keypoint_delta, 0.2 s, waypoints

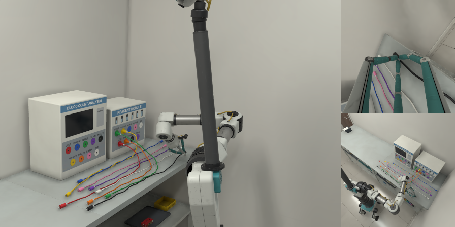R 112 712 2036, 41 61 67, -33 79 -52, 4, tips 0 -7 198, 8 4 199, -8 4 199. Base. Camera 1660, 1 23 97, 100 -6 0

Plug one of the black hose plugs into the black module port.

R500500500499503497502496502t500508497i487493495m513493495 B500500500
